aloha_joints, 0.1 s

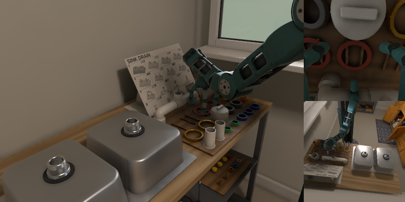R joints 65 37 68 -41 -104 -96, 227 -472 55, 0 0 -100, 94 35 0, 103, tips 0 -60 153, 52 30 153, -52 30 153. Torso joints 612. Base. Camera 431 532 553, 3 -90 -43, -100 -2 -4
[1.127, 0.643, 1.182, -0.720, -1.819, -1.669, 0.70, 0.000, -0.060, 0.153, 0.052, 0.030, 0.153, -0.052, 0.030, 0.153, 0.612, 0.000, 0.000, 0.000]

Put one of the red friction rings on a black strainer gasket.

[1.126, 0.642, 1.167, -0.718, -1.807, -1.659, 0.70, 0.000, -0.060, 0.153, 0.052, 0.030, 0.153, -0.052, 0.030, 0.153, 0.612, 0.000, 0.000, 0.000]
